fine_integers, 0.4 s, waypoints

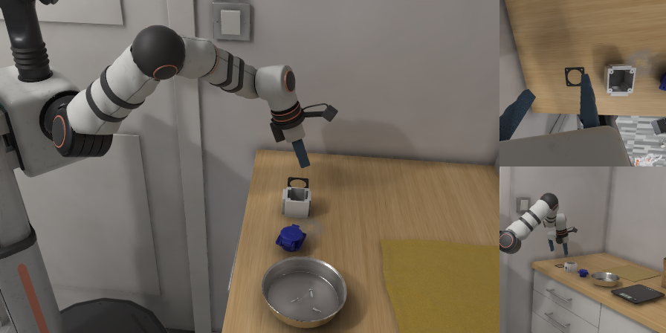R 481 -379 990, 29 -18 -94, -52 -85 0, 96. Camera -194 -1023 1608, 52 64 -57, 78 -62 1
48075,-37870,98986,28944,-8147,5088,9600

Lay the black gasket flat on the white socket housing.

48087,-37846,94473,28948,-8137,5078,9600
